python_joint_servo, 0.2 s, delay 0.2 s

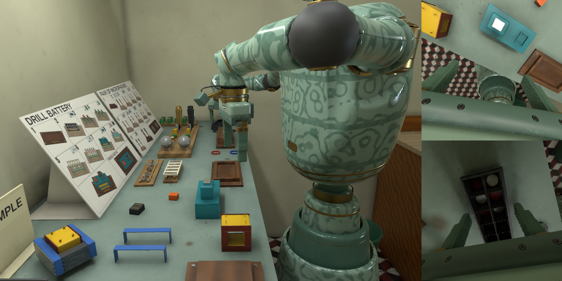R joints -27 56 49 75 97 -110 118, 203 -712 827, -1 0 -100, -86 51 1, 75. L joints 104 38 -100 126 120 -98 117, 378 130 961, 0 0 -100, 0 -100 0, 110. Torso joints 309. Base. Camera 584 813 1198, -20 -94 -29, -97 22 -3
right.servo_j([-0.477, 0.975, 0.850, 1.309, 1.692, -1.924, 2.057])
right.gripper.move(0.075)
left.servo_j([1.817, 0.670, -1.751, 2.192, 2.094, -1.718, 2.040])
left.gripper.move(0.110)
torso.move(0.309)
base.move(0.000, 0.000, 0.000)

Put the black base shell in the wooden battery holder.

right.servo_j([-0.469, 0.969, 0.839, 1.303, 1.677, -1.906, 2.046])
